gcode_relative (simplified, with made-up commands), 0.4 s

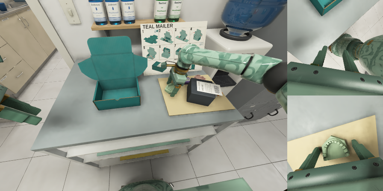R 584 -225 24, 1 17 -99, 100 -9 -1, 91. L 377 274 197, 1 -43 -90, -77 -58 26, 44. Base. Head -8 50. Camera 193 -11 455, 64 -9 -77, -14 -99 0

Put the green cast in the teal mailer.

T1 G91 G1 X-0.2 Y0.3 Z-1.0 A0.0 B0.0 C0.0 S64.7
